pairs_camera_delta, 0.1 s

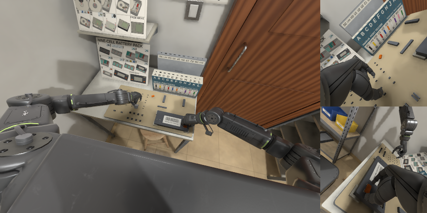R 162 119 663, 0 49 87, -97 -22 13, 16, tips 13 19 105, 12 59 105, 6 36 62, -8 34 55, -18 33 50. L -147 -29 733, 0 50 87, -41 79 -45, 23, tips 13 -15 104, 13 -64 105, 5 -37 62, -8 -34 56, -18 -33 50. Base. Head 12 60. Camera 695, 0 -50 -87

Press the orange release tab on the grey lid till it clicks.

R: position x=+14 y=+5 z=+2 grip=-1 thumb thumb_x=+0 thumb_y=+0 thumb_z=+0 index index_x=+0 index_y=+0 index_z=+0 middle middle_x=+0 middle_y=+0 middle_z=+0 little little_x=+0 little_y=+0 little_z=-1 | L: position x=+0 y=+0 z=+0 grip=+1 thumb thumb_x=+0 thumb_y=+0 thumb_z=+0 index index_x=+0 index_y=+0 index_z=+0 middle middle_x=+0 middle_y=+0 middle_z=+0 ring ring_x=+0 ring_y=+0 ring_z=+0 little little_x=+0 little_y=+0 little_z=+0 | base forward=+0 left=+0 turn_left=+0.0
